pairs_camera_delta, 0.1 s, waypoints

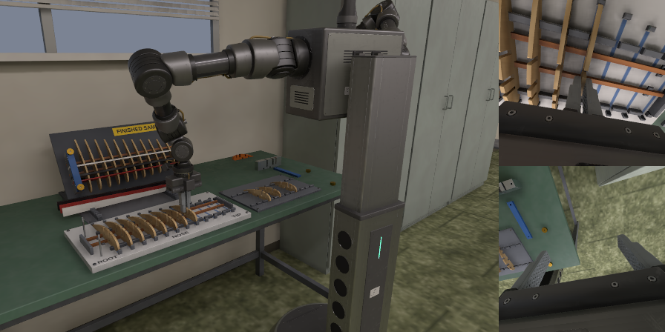R 414 -312 1846, 0 96 30, 78 -18 60, 110. L -220 144 1262, 0 96 29, 77 -18 61, 5. Base. Camera 1383, 0 -96 -29

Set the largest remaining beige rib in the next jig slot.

R: position x=-1 y=+0 z=+0 rotation rx=+0.1 ry=-0.1 rz=+0.2 | L: position x=+0 y=+8 z=+2 rotation rx=+0.0 ry=+0.1 rz=+0.3 grip=-5 | base forward=+0 left=+0 turn_left=+0.1
